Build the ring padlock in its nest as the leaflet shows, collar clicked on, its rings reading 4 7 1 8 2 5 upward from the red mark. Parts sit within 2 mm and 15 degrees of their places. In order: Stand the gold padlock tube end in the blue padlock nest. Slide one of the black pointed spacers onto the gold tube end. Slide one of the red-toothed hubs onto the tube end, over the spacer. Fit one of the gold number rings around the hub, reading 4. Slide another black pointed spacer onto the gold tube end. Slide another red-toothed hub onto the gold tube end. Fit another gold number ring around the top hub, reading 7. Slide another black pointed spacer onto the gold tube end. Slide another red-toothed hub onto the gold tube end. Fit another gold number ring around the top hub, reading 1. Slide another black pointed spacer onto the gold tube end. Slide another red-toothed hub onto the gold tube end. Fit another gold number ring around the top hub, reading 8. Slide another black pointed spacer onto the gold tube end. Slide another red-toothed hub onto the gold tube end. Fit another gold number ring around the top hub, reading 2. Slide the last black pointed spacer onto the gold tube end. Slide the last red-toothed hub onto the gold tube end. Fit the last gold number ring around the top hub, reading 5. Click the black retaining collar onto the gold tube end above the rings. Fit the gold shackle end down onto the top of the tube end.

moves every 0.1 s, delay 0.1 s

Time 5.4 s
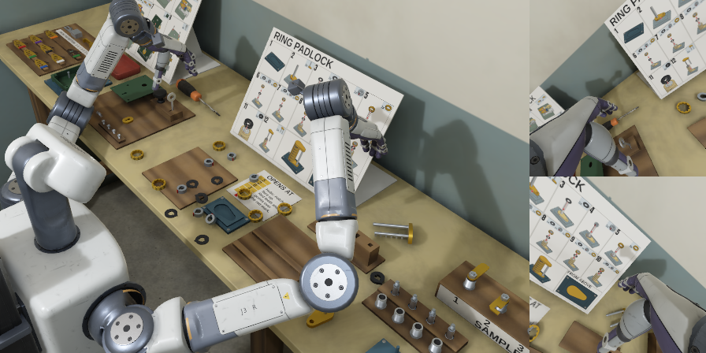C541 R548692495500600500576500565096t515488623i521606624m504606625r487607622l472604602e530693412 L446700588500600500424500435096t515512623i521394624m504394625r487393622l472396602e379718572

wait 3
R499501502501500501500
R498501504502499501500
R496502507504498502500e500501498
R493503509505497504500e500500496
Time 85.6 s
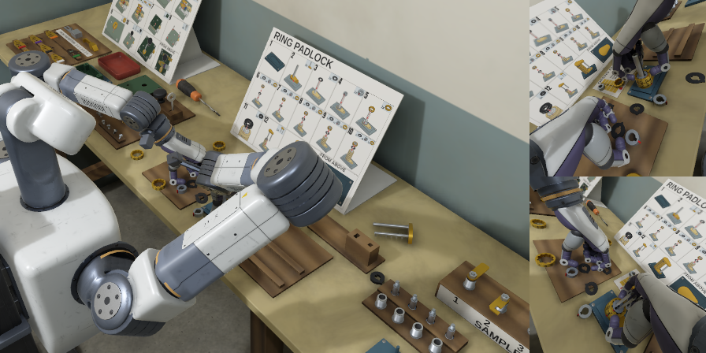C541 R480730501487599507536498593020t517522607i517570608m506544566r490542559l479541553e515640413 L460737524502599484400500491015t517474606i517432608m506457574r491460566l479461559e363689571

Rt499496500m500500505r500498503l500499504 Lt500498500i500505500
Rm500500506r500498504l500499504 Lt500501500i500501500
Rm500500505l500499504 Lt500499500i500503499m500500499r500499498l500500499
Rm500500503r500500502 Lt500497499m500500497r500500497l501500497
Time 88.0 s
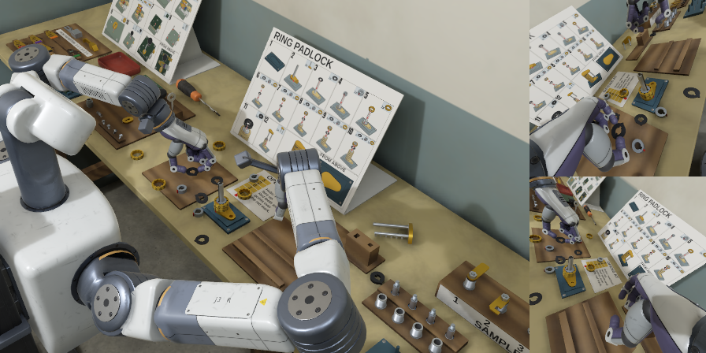C541 R513710476485599503522500598019t517523607i517570608m506544574r491540566l478539560e521661368 L462722522501599485400500492014t517474607i517434608m506456564r490458557l478459552e367683571

L510482488502517502500
L509488489504525502500
L510490488505531502500
L513489485506536502500
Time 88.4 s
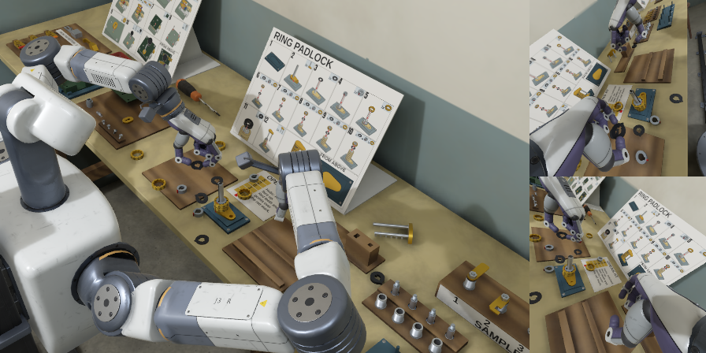C541 R513710476485599503522500598019t517523607i517571608m506544574r491540566l478539560e521661368 L466716517494599491403497522014t517474607i517434608m506456564r490458557l478459552e376679571

L515489481507539502500
L517489477507541500500
L518490475507540499500e548495491
L518490475507541498500
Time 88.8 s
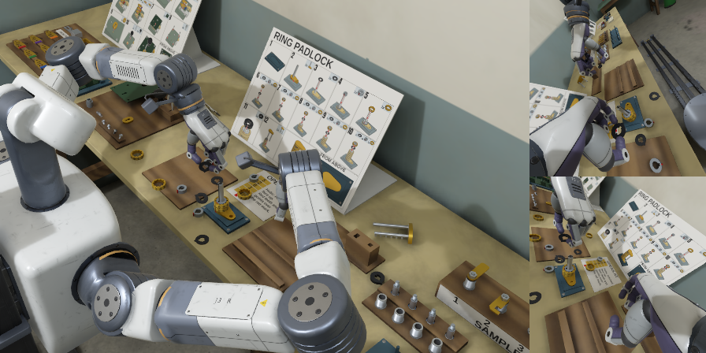C541 R513710476485599503522500598019t517523607i517571608m506544574r491540566l478539560e521661368 L472712509492600504428492569014t517474607i517434608m506456564r490458557l478459552e393678569

L517491477507539497500
L514493480506537497500
L510495485505533497500
L508498489504527497500e525500489
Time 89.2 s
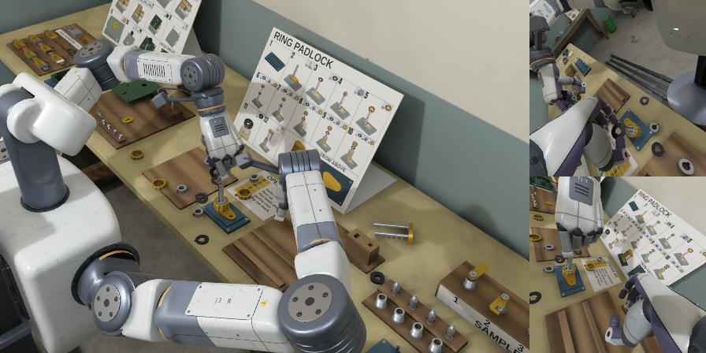C541 R513710476485599503522500598019t517523607i517571608m506544574r491540566l478539560e521661368 L478709502501599515469486594014t517474607i517434608m506456564r490458557l478459552e410678564

L508501489502519497500
L508506490501512498500
L506513492
L504514495
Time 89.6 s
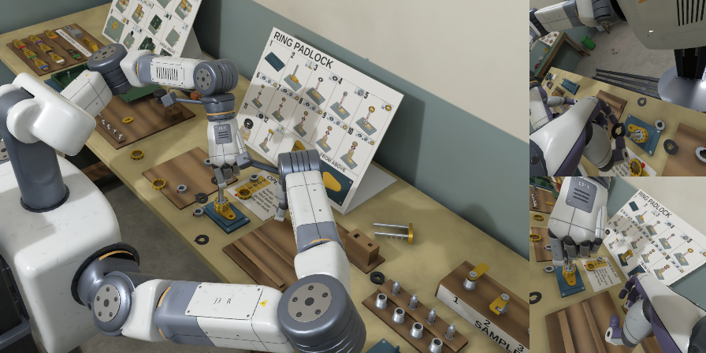C541 R513710476485599503522500598019t517523607i517571608m506544574r491540566l478539560e521661368 L482711498506599516488485598014t517474607i517434608m506456564r490458557l478459552e416679561

L502509498
L500503499501500500500
L500500500
hold
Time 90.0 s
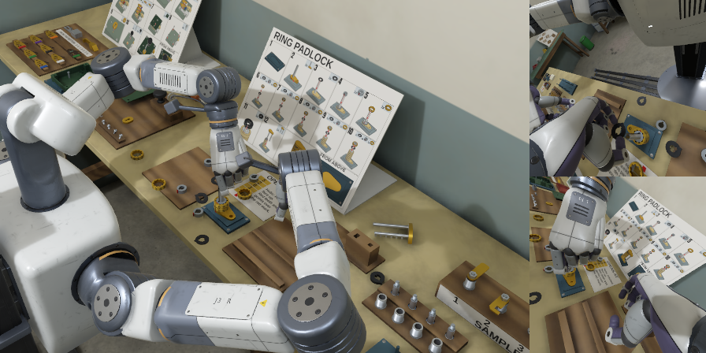C541 R513710476485599503522500598019t517523607i517571608m506544574r491540566l478539560e521661368 L482713497506598517488484598014t517474607i517434608m506456564r490458557l478459552e417680561

L500500501
L498501502
L497501504
L497501505500501501500
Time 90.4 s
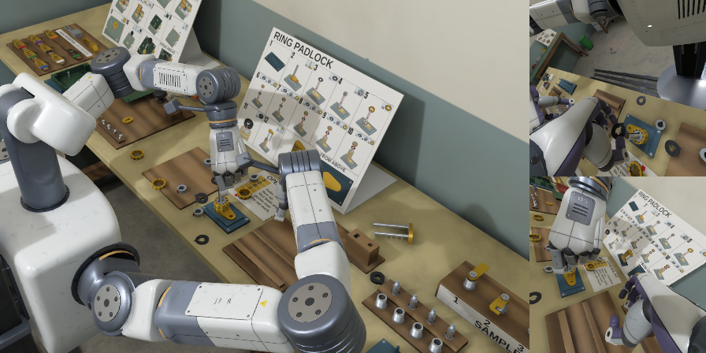C541 R513710476485599503522500598019t517523607i517571608m506544574r491540566l478539560e521661368 L481713498506598517488484598014t517474607i517434608m506456564r490458557l478459552e416681561

L497502505
L497502505500501502500
L496502505
L496502504
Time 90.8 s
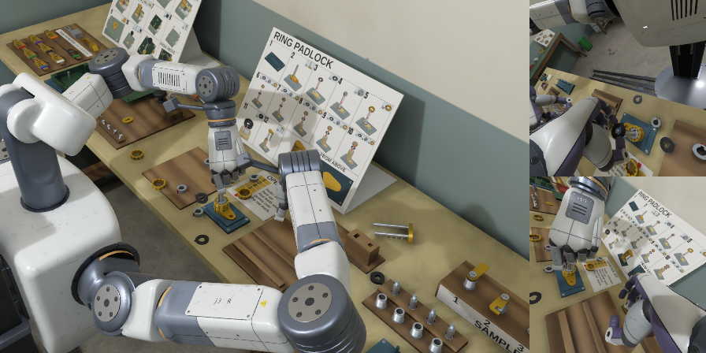C541 R513710476485599503522500598019t517523607i517571608m506544574r491540566l478539560e521661368 L480714500504599517489484598014t517474607i517434608m506456564r490458557l478459552e415681562

L497503503
L499504501
L501504501
L502504501500500501500
